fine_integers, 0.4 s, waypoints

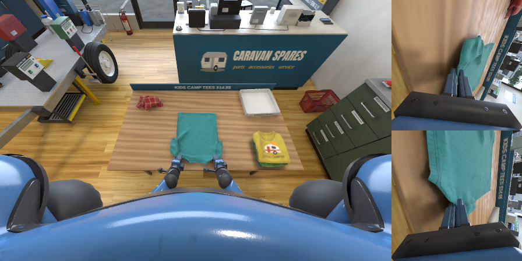R 377 -128 26, 78 11 -62, 61 9 78, 6. L 377 106 26, 78 -11 -62, 61 -9 79, 8. Base. Head 0 60. Camera 97 0 870, 50 0 -87, 0 -100 0
37730,-12815,2570,15738,18211,8800,635,37661,10558,2560,17759,15450,7494,797,0,0,0,-11,10472

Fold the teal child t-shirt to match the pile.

38097,-12808,3076,15756,18206,8806,2235,38021,10460,3046,17757,15444,7506,2197,1,-2,-2,10,10474
